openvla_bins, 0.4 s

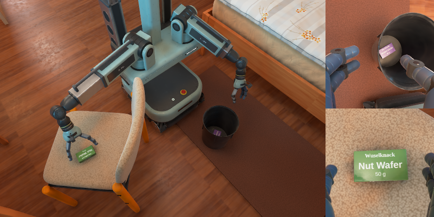R -419 217 1237, 32 81 49, -85 48 -24, 126, tips 0 -73 145, 12 72 147, -12 73 147. L 491 -63 1526, 9 85 52, -81 37 -46, 60, tips 0 39 145, 12 -38 146, -12 -38 146. Camera 1681, -4 -52 -85

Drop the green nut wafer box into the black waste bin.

130 138 139 128 128 128 238 128 134 128 128 124 128 128 124 128 128 128 128 128 128 128 122 128 128 128 128 128 128 128 128 128
